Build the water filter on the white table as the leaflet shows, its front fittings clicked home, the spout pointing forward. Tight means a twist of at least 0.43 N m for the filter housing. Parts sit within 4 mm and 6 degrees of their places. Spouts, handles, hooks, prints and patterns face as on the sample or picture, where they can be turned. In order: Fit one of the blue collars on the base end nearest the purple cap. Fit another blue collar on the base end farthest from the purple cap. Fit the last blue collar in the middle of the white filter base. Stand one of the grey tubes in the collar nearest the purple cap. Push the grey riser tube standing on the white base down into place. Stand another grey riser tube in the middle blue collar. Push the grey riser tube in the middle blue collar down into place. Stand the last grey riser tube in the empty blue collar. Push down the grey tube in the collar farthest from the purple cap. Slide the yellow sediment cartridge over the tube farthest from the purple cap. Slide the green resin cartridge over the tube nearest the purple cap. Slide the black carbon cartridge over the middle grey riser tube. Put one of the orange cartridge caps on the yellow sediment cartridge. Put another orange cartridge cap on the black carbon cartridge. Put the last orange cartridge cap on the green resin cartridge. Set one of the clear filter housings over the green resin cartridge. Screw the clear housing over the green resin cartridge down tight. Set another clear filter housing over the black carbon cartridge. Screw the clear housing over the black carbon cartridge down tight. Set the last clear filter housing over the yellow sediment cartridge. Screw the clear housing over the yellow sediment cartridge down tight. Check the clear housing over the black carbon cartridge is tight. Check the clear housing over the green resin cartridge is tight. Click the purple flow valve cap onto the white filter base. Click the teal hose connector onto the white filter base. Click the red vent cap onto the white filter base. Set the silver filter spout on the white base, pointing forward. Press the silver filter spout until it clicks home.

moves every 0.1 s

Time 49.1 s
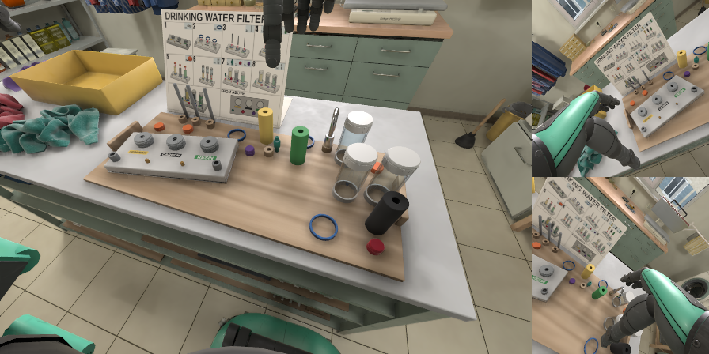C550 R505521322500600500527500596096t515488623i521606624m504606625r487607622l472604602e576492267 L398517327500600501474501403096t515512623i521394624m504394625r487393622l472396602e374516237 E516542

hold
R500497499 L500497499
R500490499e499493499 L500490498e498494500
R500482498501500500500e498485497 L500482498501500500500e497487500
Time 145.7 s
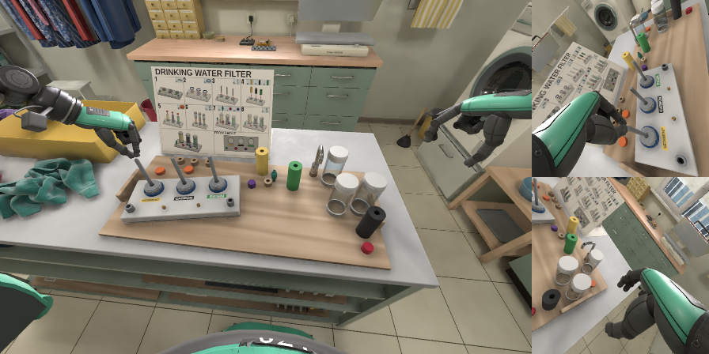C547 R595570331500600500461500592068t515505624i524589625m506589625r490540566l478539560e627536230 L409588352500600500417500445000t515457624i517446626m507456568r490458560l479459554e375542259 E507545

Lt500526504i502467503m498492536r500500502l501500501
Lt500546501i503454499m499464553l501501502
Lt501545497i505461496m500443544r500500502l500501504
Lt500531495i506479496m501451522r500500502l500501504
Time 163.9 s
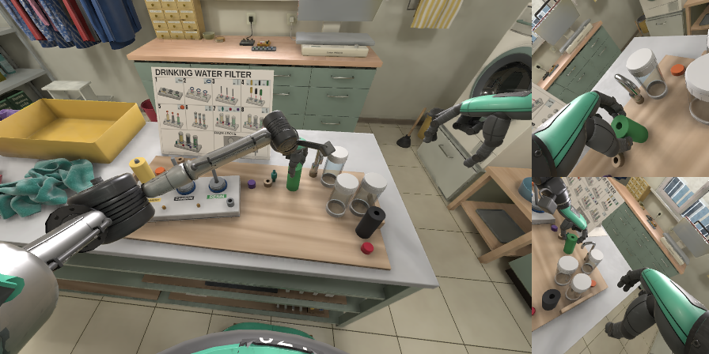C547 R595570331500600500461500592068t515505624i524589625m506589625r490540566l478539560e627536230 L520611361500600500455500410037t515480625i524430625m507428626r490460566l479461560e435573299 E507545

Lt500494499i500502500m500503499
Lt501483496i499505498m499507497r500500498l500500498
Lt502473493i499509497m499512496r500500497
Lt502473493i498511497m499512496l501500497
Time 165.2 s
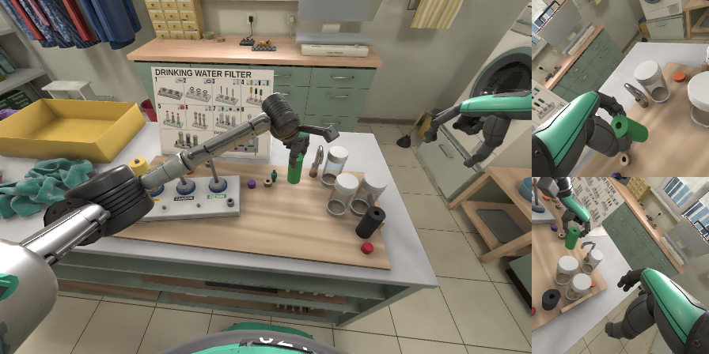C547 R595570331500600500461500592068t515505624i524589625m506589625r490540566l478539560e627536230 L520602361500600500455500410033t516478624i524430625m506429625r491460558l479460553e435570300 E507545

L497493499
L492480499e493491504
L483469498r500498499l500499499e485487505
L472466497
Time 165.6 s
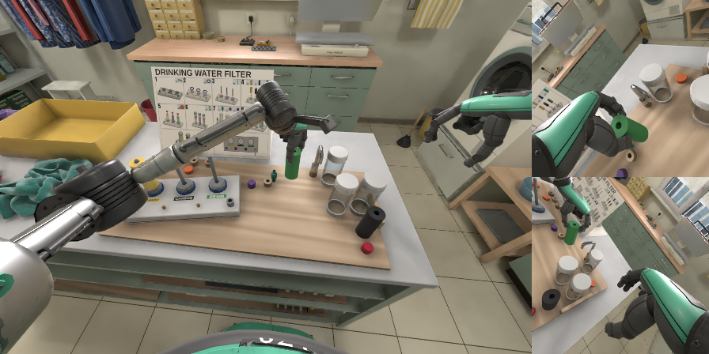C547 R595570331500600500461500592068t515505624i524589625m506589625r490540566l478539560e627536230 L516594361500600500455500410033t516478624i524430625m506429625r490459557l478459551e431567301 E507545

L463467496500500501500
L459469496
L457473496
L456476496
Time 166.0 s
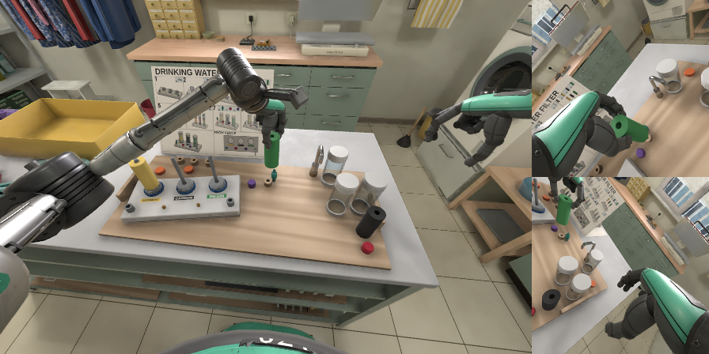C547 R595569331500600500461500592068t515505624i524589625m506589625r490540566l478539560e627536230 L500581359499600501456500410033t516478624i524430625m506429625r490458556l478458551e418562299 E507545

L455477496
L455478496
L454479496
L454481495500500501500
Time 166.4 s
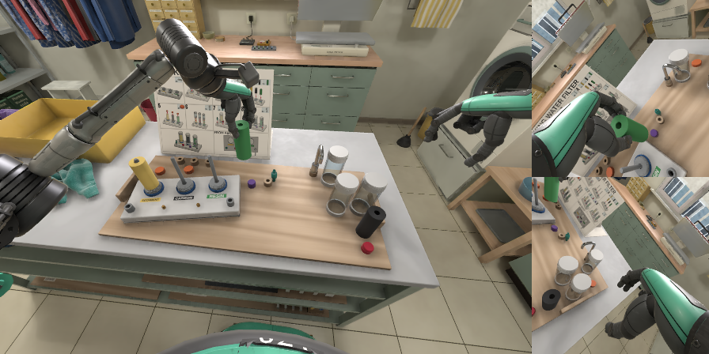C547 R595570331500600500461500592068t515505624i524589625m506589625r490540566l478539560e627536230 L480571357500600500456500410033t516478624i524430625m506429625r490458556l478458551e404559293 E507545

L455484495e469487480
L458488496
L466495497
L477504498
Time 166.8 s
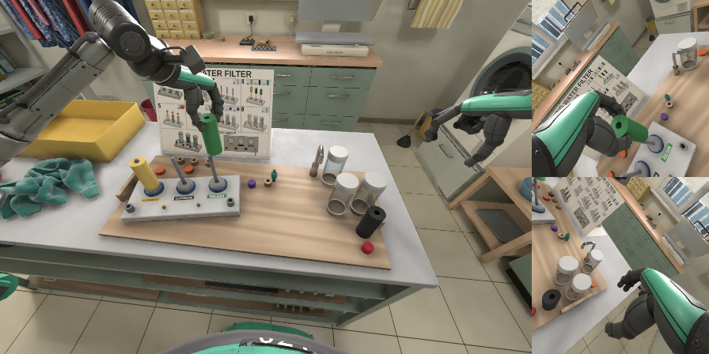C547 R595570331500600500461500592068t515505624i524589625m506589625r490540566l478539560e627536230 L462566355499600501455500410033t516478624i524430625m506429625r490458556l478458551e392554285 E507545

L487507499
hold
L500501500
hold
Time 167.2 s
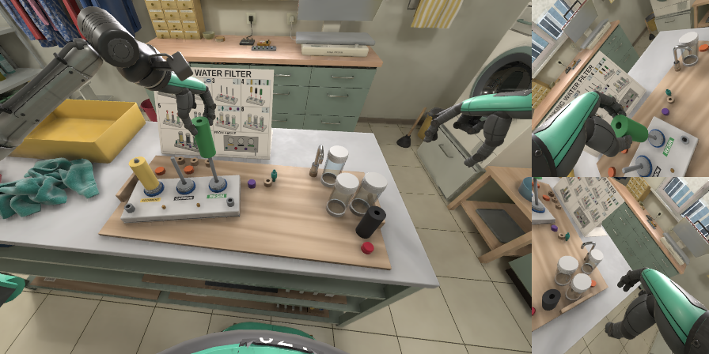C547 R595570331500600500461500592068t515505624i524589625m506589625r490540566l478539560e627536230 L459568355499600501455500410033t516478624i524430625m506429625r490458556l478458551e390554282 E507545

hold
hold
L500502500
L500505500
L500507500
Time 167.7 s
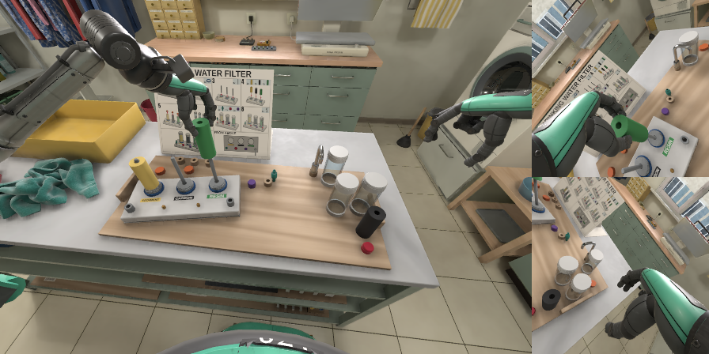C547 R595570331500600500461500592068t515505624i524589625m506589625r490540566l478539560e627536230 L459569355499600501455500410033t516478624i524430625m506429625r490458556l478458551e390554282 E507545

L500506500
L500505500
L500504500
L500503499
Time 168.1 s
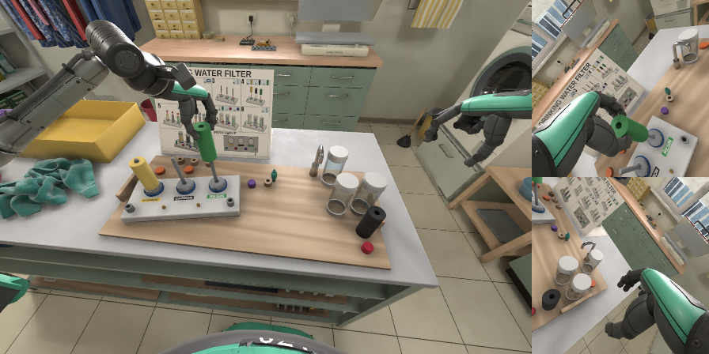C547 R595570331500600500461500592068t515505624i524589625m506589625r490540566l478539560e627536230 L459572355499600501455500410033t516478624i524430625m506429625r490458556l478458551e389555281 E507545

hold
hold
L500499500
L500501500
L500512500
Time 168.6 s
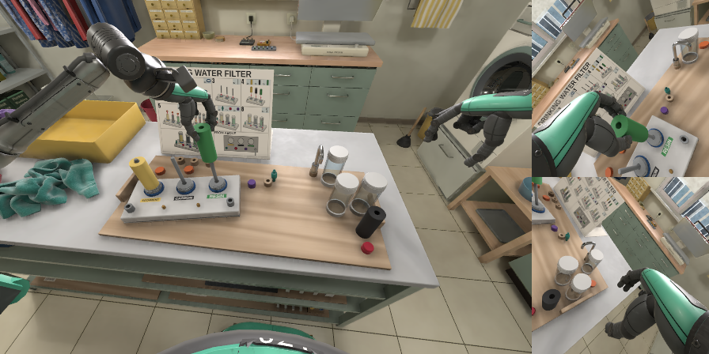C547 R595570331500600500461500592068t515505624i524589625m506589625r490540566l478539560e627536230 L459573355499600501456500410033t516478624i524430625m506429625r490458556l478458551e389555281 E507545

L500524500
L500530500
L501532500
L501533500
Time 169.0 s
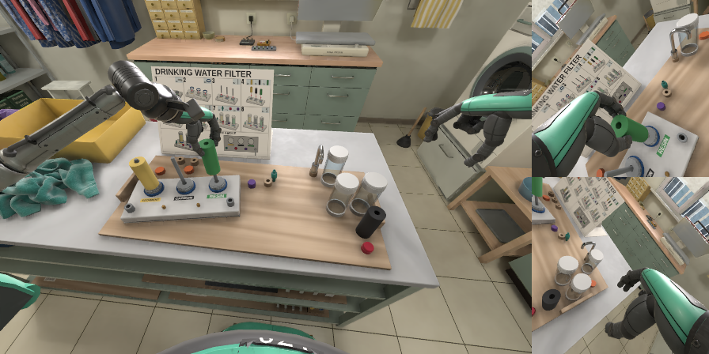C547 R595570331500600500461500592068t515505624i524589625m506589625r490540566l478539560e627536230 L459587355499600500455500410033t516478624i524430625m506429625r490458556l478458551e388558277 E507545

L501530500
L500522500
L500515500
L500512500
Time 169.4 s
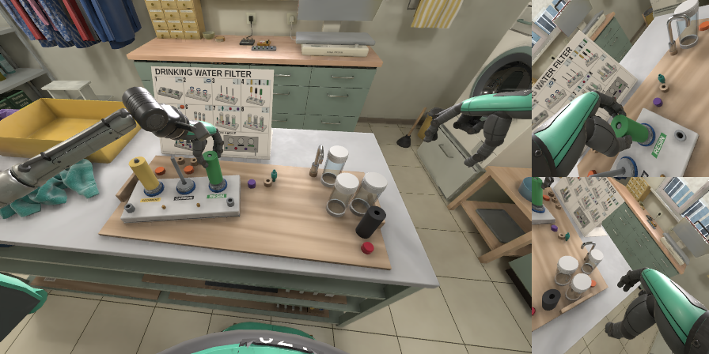C547 R595570331500600500461500592068t515505624i524589625m506589625r490540566l478539560e627536230 L459596355498600501455500410033t516478624i524430625m506429625r490458556l478458551e388561275 E507545

L501510500
L500506500
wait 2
L500500500
hold
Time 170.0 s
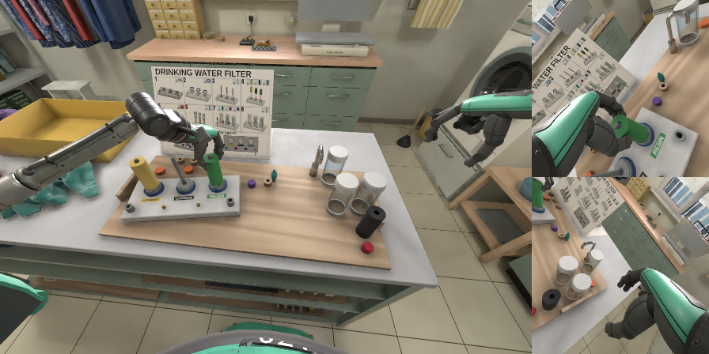C547 R595570331500600500461500592068t515505624i524589625m506589625r490540566l478539560e627536230 L459598355498600501456500410033t516478624i524430625m506429625r490458556l478458551e388562275 E507545

hold
L500500500
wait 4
Lt501476493r500499499
Lt500488498i499506499m500506499r500499500
Lt500501500i500499500m500500501r500501500
Lm500499500r500501500
Lt500501500i500498500m500498500
Lt500501500i500498500m500498499
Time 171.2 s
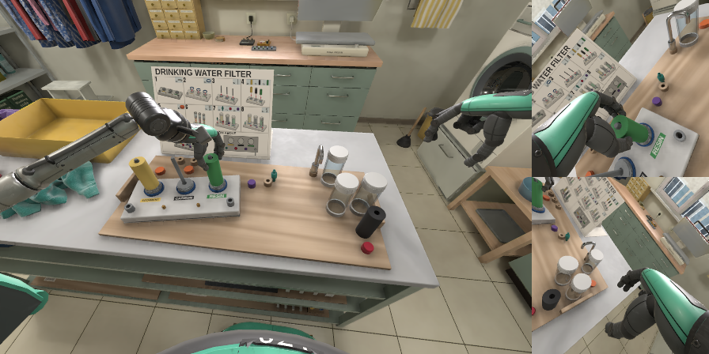C547 R595570331500600500461500592068t515505624i524589625m506589625r490540566l478539560e627536230 L459598355498600501456500410038t515480625i524428625m506427626r490458556l478458551e388562275 E507545

Lt500503500i500497500m500497500
Lt500508500i500492500m500492500r500501504l500501501
Lt500507500m500494500r500501503l501502505
Lt500504500r500501507l500502504
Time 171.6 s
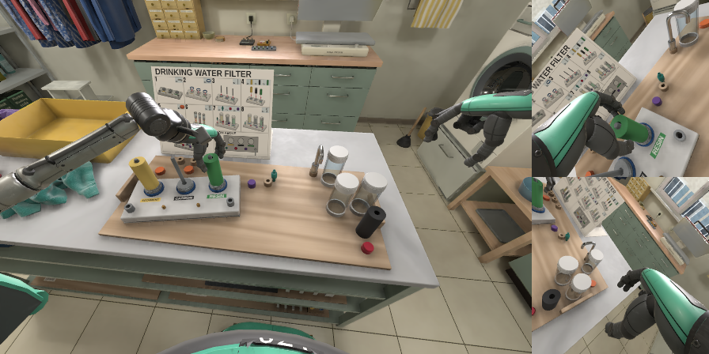C547 R595570331500600500461500592068t515505624i524589625m506589625r490540566l478539560e627536230 L459598355498600501456500410052t515487625i524421625m506420625r490459559l479460553e388562275 E507545

Li500498500m500499500l501502506
Lr500501504l500501504
L500499500r500500502l500500504
L500489500r500500502l500500502
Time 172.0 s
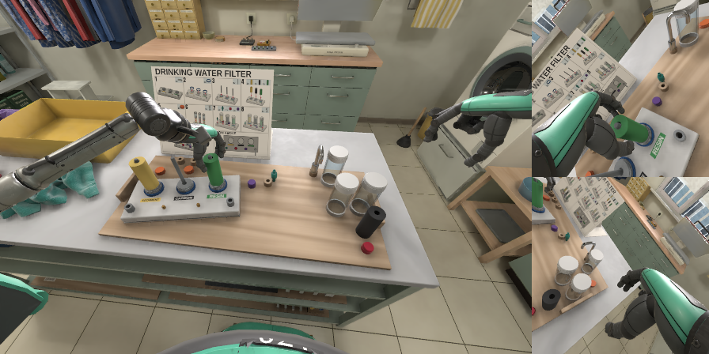C547 R595570331500600500461500592068t515505624i524589625m506589625r490540566l478539560e627536230 L459597355498600501456500410053t515487625i524420625m506420625r490460564l478461559e388562275 E507545

L500474499
L509471496500504500500
L525478491500511501500
L538487487501516502500
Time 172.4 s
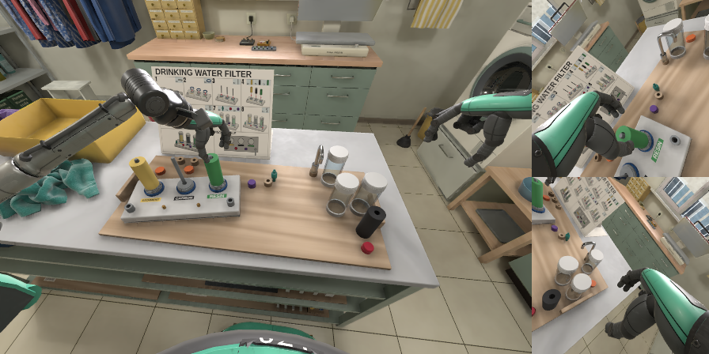C547 R595570331500600500461500592068t515505624i524589625m506589625r490540566l478539560e627536230 L466587353498600501446500416053t515487625i524420625m506420625r490460565l479461559e390561279 E507545

L544493485501518502500
L546497484501519501500
L546498483501519501500r500500501
L546499483501518501500
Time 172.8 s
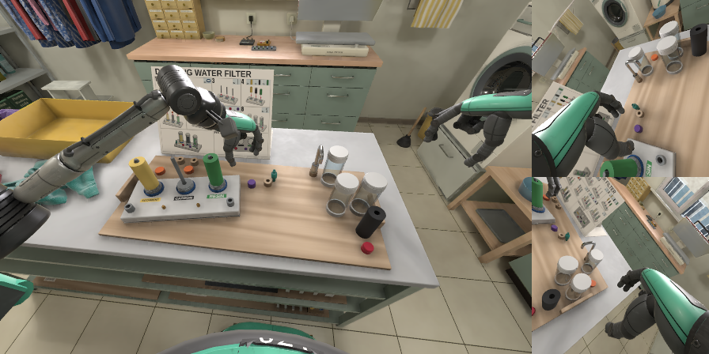C547 R595570331500600500461500592068t515505624i524589625m506589625r490540566l478539560e627536230 L486585346496600504425499434053t515487625i524420625m506420625r490460566l479461559e400564287 E507545

L546500484502518501500
L546500484502519501500
L546500483501519500500
L546501484501518500500
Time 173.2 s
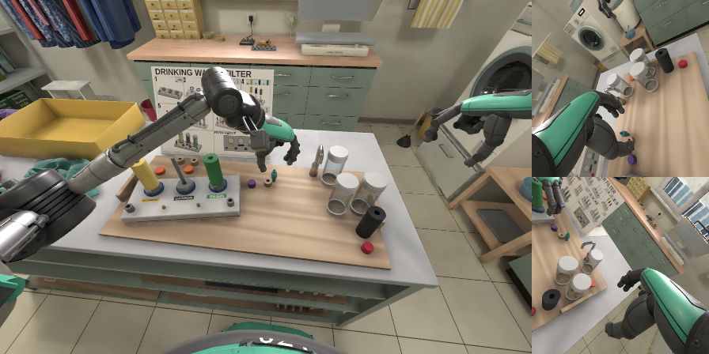C547 R595570331500600500461500592068t515505624i524589625m506589625r490540566l478539560e627536230 L507586339496600507409499458053t515487625i524420625m506420625r490460566l479461559e412567294 E507545

L546501484502518500500
L545501484502519500500
L545502483502519500500
L546503484502518500500
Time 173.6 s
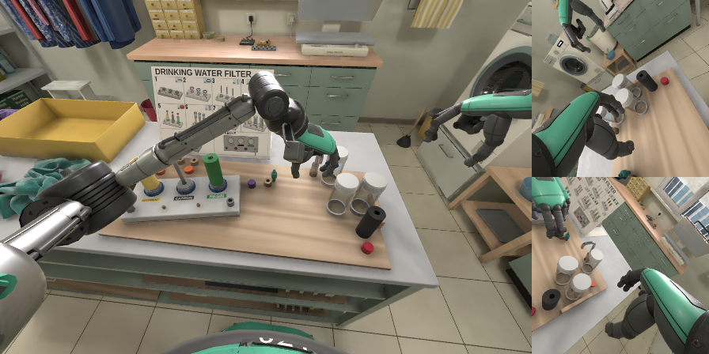C547 R595570331500600500461500592068t515505624i524589625m506589625r490540566l478539560e627536230 L527587332497599510401499485053t515487625i524420625m506420625r490460566l479461559e428568300 E507545

L546504484502518500500
L545505484502518499500
L545506484502518499500
L544508484502519499500
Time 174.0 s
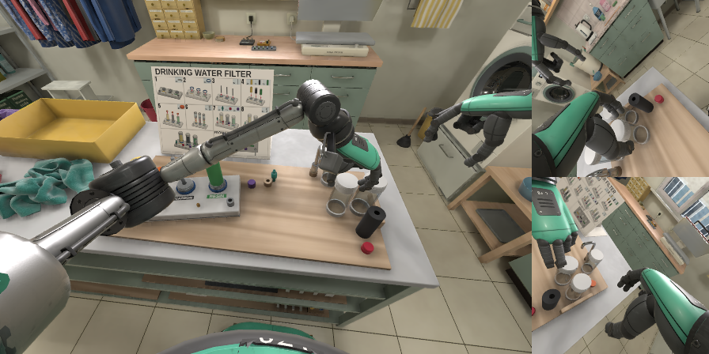C547 R595570331500600500461500592068t515505624i524589625m506589625r490540566l478539560e627536230 L547589326501599513401499512053t515487625i524420625m506420625r490460566l479461559e445567303 E507545

L544511484502519499500
L541514485502517499500
L535518487502516499500e530494497
L525520491502514499500e520492499
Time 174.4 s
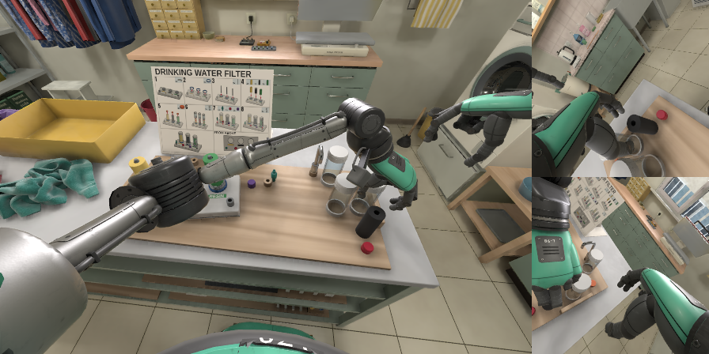C547 R595570331500600500461500592068t515505624i524589625m506589625r490540566l478539560e627536230 L564597320505599515407499538053t515487625i524420625m506420625r490460566l479461559e460565302 E507545

L514520495501510499500e510493501
L505514498501506499500e503496501
L500506500e500499500
Le499500500
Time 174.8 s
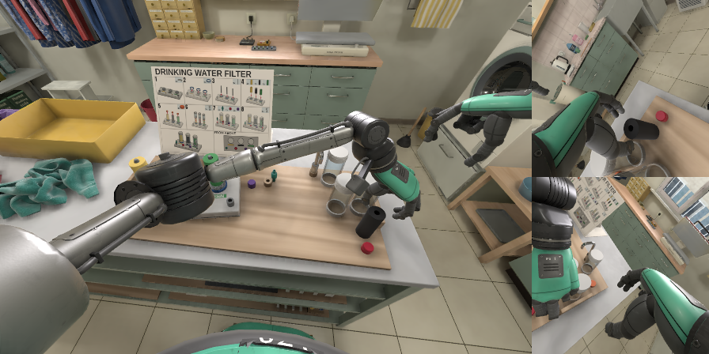C547 R595570331500600500461500592068t515505624i524589625m506589625r490540566l478539560e627536230 L566602319507598516410499544053t515487625i524420625m506420625r490460566l479461559e464563302 E507545

hold
hold
L500504500e499498501
L500510500499500500500e498496502
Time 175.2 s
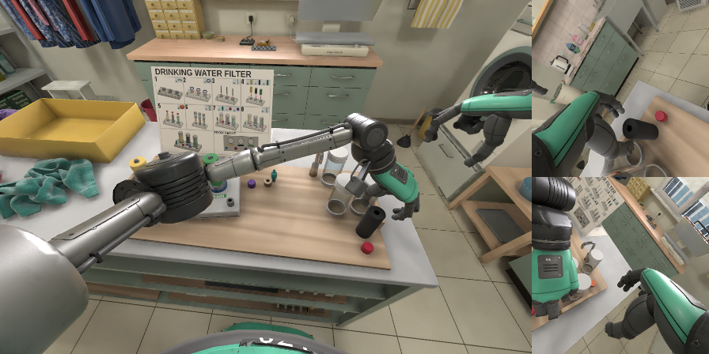C547 R595570331500600500461500592068t515505624i524589625m506589625r490540566l478539560e627536230 L566603319507599516410499544053t515487625i524420625m506420625r490460566l479461559e463563302 E507545

L500514500e498495503
L500515500e498495503
L500514500e498496502
L499513500e499498501
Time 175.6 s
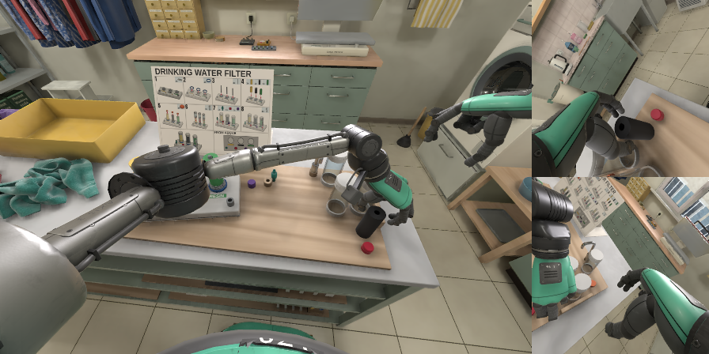C547 R595569331500600500461500592068t515505624i524589625m506589625r490540566l478539560e627536230 L567609319507599515410499544053t515487625i524420625m506420625r490460566l479461559e463561303 E507545

L499509499e499500500
L500504499
hold
Lt500499500m500501500
Lt500495500i500505500m500505500
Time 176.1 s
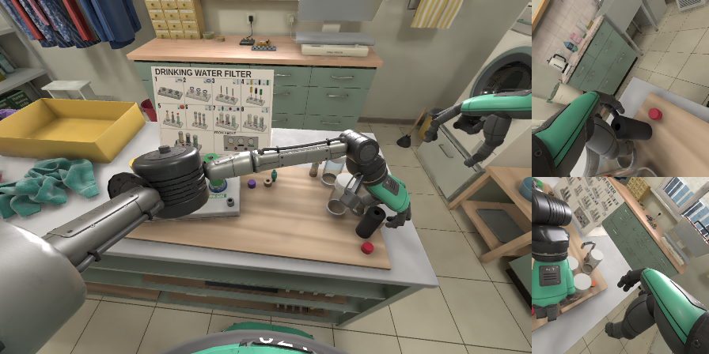C547 R595570331500600500461500592068t515505624i524589625m506589625r490540566l478539560e627536230 L566611319507599515410500544052t515487625i524420625m506420625r490460566l479461559e462561303 E507545

hold
Lt500495500i500505500m500505500
Lt500495500i500505500m500505500
Li500504500m500505500
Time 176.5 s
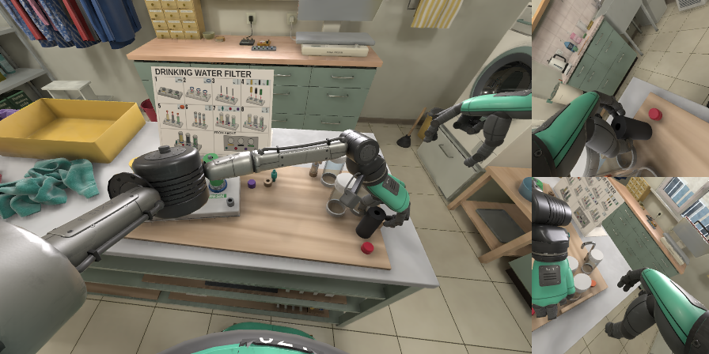C547 R595570331500600500461500592068t515505624i524589625m506589625r490540566l478539560e627536230 L567611319507599515410500544041t515482625i524426625m506426625r490460566l479461559e462561303 E507545

Lt500496500i500504500m500505500
Lt499500500i500504500m500501500
Li500502500
Lt501489498i499503499m500505498r500500499l500500499
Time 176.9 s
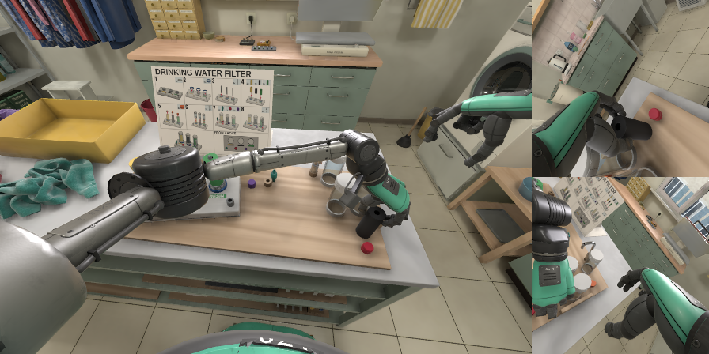C547 R595570331500600500461500592068t515505624i524589625m506589625r490540566l478539560e627536230 L567611319507599515410500544038t515482625i524429625m506428626r490460566l479461559e462561303 E507545

Lt502478495i499507499m500510497r500500497l501500497
Lt502479495i499507498
Li499509498m499510497r500500497
L500494500m499511497r500500497l501500498
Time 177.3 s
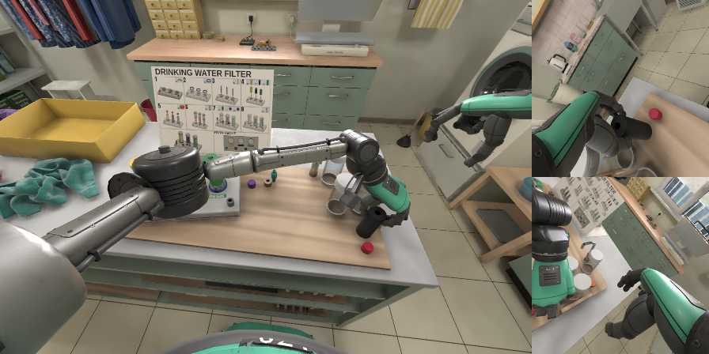C547 R595570331500600500461500592068t515505624i524589625m506589625r490540566l478539560e627536230 L567611319507599515410500544035t515478624i524429625m507428625r491460563l479461557e462561303 E507545

L499485500l500500498
L499480500r500500497l500500498
L500479500r499500497l500500498
L500484500
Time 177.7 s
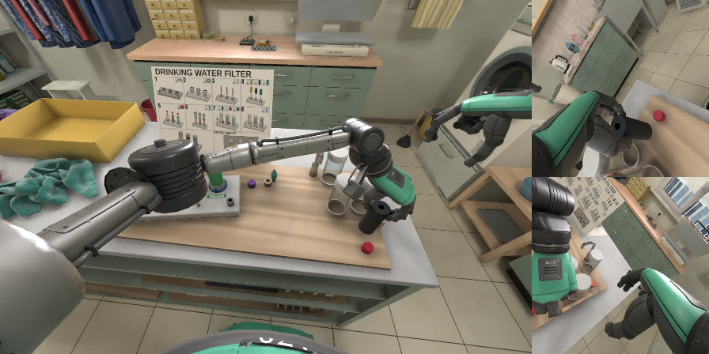C547 R595570331500600500461500592068t515505624i524589625m506589625r490540566l478539560e627536230 L566604319507599515410500544035t515478624i524429625m506429626r491460560l479461554e462558304 E507545

Lr500499497l500499498
hold
hold
L486491500500495500500
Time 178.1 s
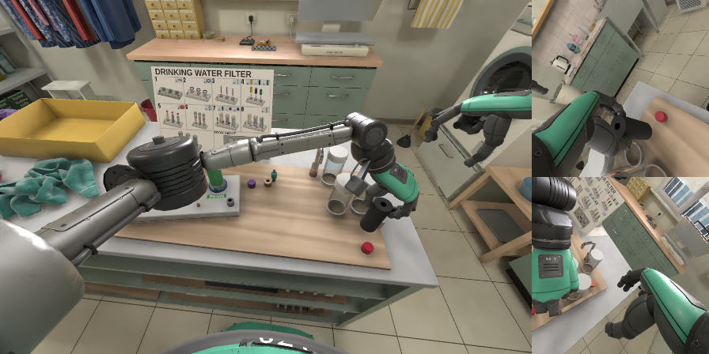C547 R595570331500600500461500592068t515505624i524589625m506589625r490540566l478539560e627536230 L566602319507599515410500544035t515478624i524429625m506429626r491459557l479460552e462557304 E507545

L471482501500489500500r499499499l500499499e465492509
L458479503500485500500t501481495i499510498e452490509
L451481503500484500500t501478495i499511498m500512496r499499499l500499499e448492505
L448483504499483500500t502475493i499512497m500513495r500498499l500499499e446493501
